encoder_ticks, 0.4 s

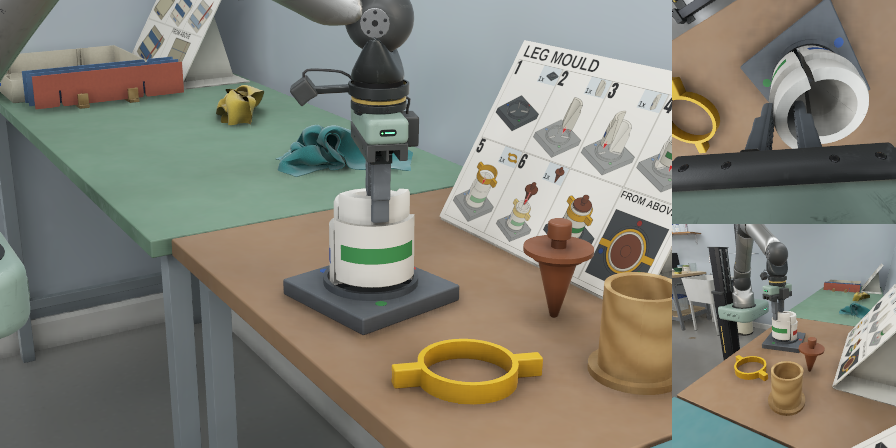R joints 44 36 5 80 -2 65 -19, 491 -383 135, 0 2 -100, 35 94 2, 21. Torso joints 488. Camera -90 -1341 510, 45 83 -33, 88 -48 -1
2548,2452,2106,2954,2021,2792,1837,21,488

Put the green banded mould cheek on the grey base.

2542,2450,2107,2968,2021,2779,1845,0,488
